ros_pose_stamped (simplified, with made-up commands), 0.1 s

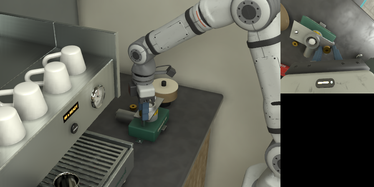R 516 -95 99, -1 0 -100, -57 82 0, 35. Base. Camera 121 906 864, 32 -78 -54, -93 -37 0
pose: {position: {x: 0.5160, y: -0.0949, z: 0.0989}, orientation: {x: 0.301, y: -0.954, z: 0.001, w: 0.003}}
gripper: {position: 0.0346}
base: {forward: 0.0000, left: 0.0000, turn_left: 0.000}

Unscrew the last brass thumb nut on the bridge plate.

pose: {position: {x: 0.5167, y: -0.0957, z: 0.0987}, orientation: {x: 0.062, y: -0.998, z: 0.000, w: 0.003}}
gripper: {position: 0.0146}
base: {forward: -0.0001, left: 0.0000, turn_left: 0.000}
